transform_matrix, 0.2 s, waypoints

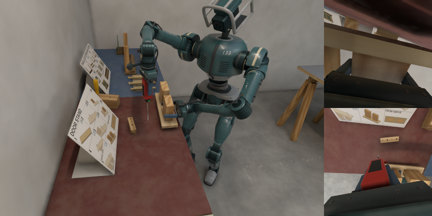R 553 -157 299, 0 -1 -100, -49 -87 1, 42. L 402 -148 99, 70 -71 0, 70 70 -12, 100. Base. Camera 1243 400 822, -68 -46 -58, -58 81 3
right matrix: 0.872 -0.489 0.004 0.553 -0.489 -0.872 -0.011 -0.157 0.009 0.008 -1.000 0.299; gripper: 0.042
left matrix: -0.083 0.704 0.705 0.402 -0.082 0.700 -0.709 -0.148 -0.993 -0.116 0.000 0.099; gripper: 0.100
base: 0.000 0.000 0.000

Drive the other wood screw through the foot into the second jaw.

right matrix: 0.874 -0.486 0.005 0.552 -0.486 -0.874 -0.004 -0.156 0.006 0.001 -1.000 0.300; gripper: 0.032
left matrix: -0.351 0.614 0.707 0.401 -0.363 0.607 -0.707 -0.146 -0.863 -0.505 0.009 0.126; gripper: 0.090
